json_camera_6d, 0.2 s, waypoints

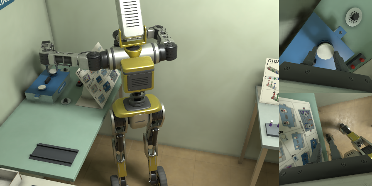R -132 -199 2050, 1 80 61, 98 10 -15, 26. L -626 -165 2166, -1 75 66, 96 -19 22, 50. Base. Camera 2105, -1 -79 -61
{"right": {"position": [-0.132, -0.199, 2.050], "rotation": [0.184, -0.597, 0.781, 0.983, 0.101, -0.155], "gripper": 0.026}, "left": {"position": [-0.626, -0.165, 2.166], "rotation": [-0.293, -0.636, 0.714, 0.956, -0.190, 0.223], "gripper": 0.050}, "base": [0.000, 0.000, 0.000]}

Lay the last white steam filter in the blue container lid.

{"right": {"position": [-0.132, -0.199, 2.050], "rotation": [0.184, -0.597, 0.781, 0.983, 0.101, -0.155], "gripper": 0.026}, "left": {"position": [-0.627, -0.156, 2.171], "rotation": [-0.292, -0.636, 0.714, 0.956, -0.183, 0.228], "gripper": 0.048}, "base": [0.000, 0.000, 0.000]}
